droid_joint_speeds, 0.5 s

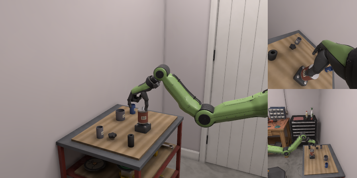R joints 63 4 75 -96 -3, 717 -197 156, 8 -6 -99, 100 -2 8, 47, tips 15 3 125, 15 85 125, 6 44 74, -10 41 66. Torso joints 555. Base. Camera 362 970 647, 29 -91 -31, -95 -30 -1

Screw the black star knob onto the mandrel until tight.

[-0.02, -0.23, -0.21, 0.35, -1.09, 0.61, 0.000, 0.010, 0.000, 0.000, -0.011, -0.001, 0.000, -0.002, -0.001, 0.000, 0.000, 0.000, 0.000, 0.000, 0.000, 0.000]
